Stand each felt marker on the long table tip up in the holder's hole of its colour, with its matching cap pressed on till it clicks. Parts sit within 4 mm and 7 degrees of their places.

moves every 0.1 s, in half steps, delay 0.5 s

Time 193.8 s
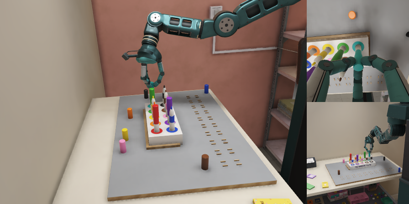C524 R492584484502600499550500586013t500486651i514508651m487508652e566529490

R498478504499502502500t500492500i506503500m494503499
R490474526495514506500t500493501m495503500
R483482551492526512500i503502501
R477500578494538517500
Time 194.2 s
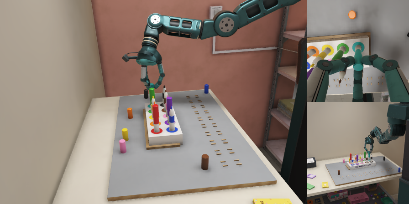C524 R492585483502600499550500586018t500484652i516509652m485509653e566529490

R477520597495544520500
R480542605499548522500
R484560605502548523500
R489570603504548524500
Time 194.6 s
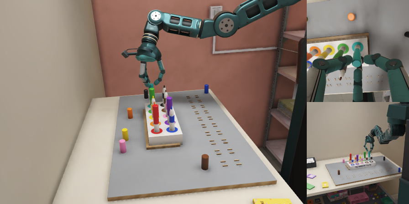C524 R491580487498600497556503583030t500477652i521512652m480512652e567531494

R493570600504546524500
R497560582505540522500
R501546560504534520500
R502526529503520512500
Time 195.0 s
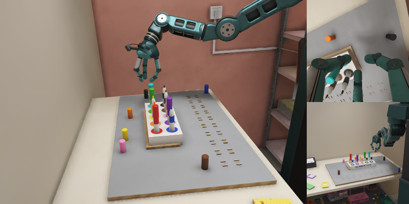C524 R486587508483598498579515559032t500476652i521512652m479512652e574538502

hold
hold
hold
R496510498502498501500
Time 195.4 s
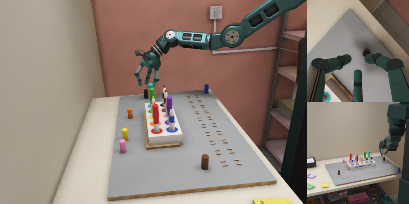C524 R484600529467594508590528532032t500476652i521512652m479512652e581545505

R496522500
R498528499
R500528500
R500522500
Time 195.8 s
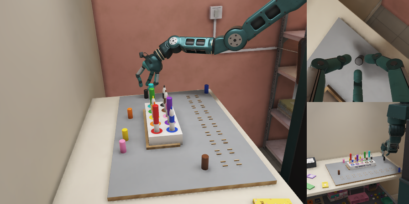C524 R484602531465593511591532527032t500476652i521512652m479512652e582546504

R500514500
hold
hold
hold
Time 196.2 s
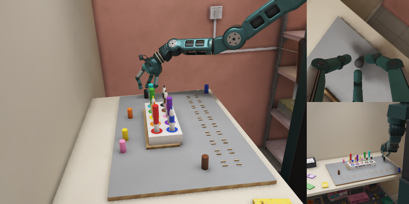C524 R484607531464593511591532528032t500476652i521512652m479512652e580544505

R500502500t500505500i496498500m504498500
R500506500
Ri496498500
Rt500505500i496498500m504498500
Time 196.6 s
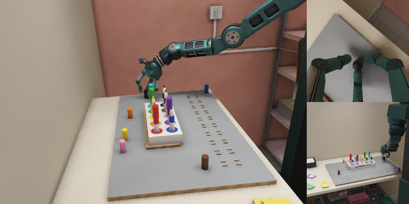C524 R484609531464593512591532528032t500476652i521512652m479512652e579543505

R500492500t500505500i496498500m504498500
R503480495i496498500m504498500
R511462476500494496500t500501500i499500500m504498500
R522446453499488493500t500508496i488493494m511494494
R536432428500486491500t500518490i477487485m522487485
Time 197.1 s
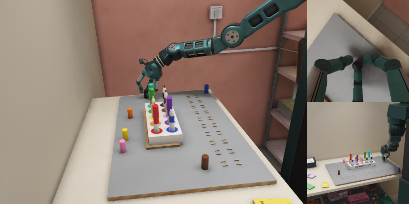C524 R484610531464593512591532528023t500481652i518510652m483510652e579543505

R546426411501484489500t500525485i469482477m530483477
R548424403501484489500m528484478
R547426399500484487500i471483478
R547428399500484485500t500522487
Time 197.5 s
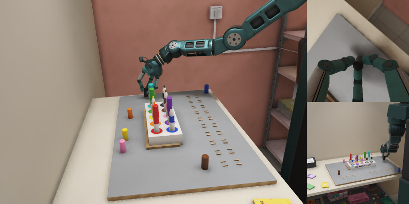C524 R485604527466593510590530530018t500484653i516509653m485509653e583549502

R544434401498486486500
R538450414495488487500
R530468432494490489500
R516484461
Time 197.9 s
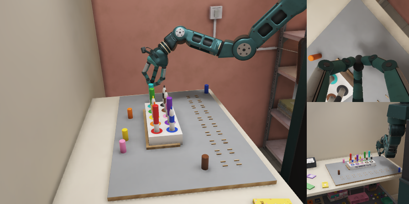C524 R495588508471596507588523541013t500486651i514508652m487508651e588556493

hold
hold
hold
R498506499500500496500
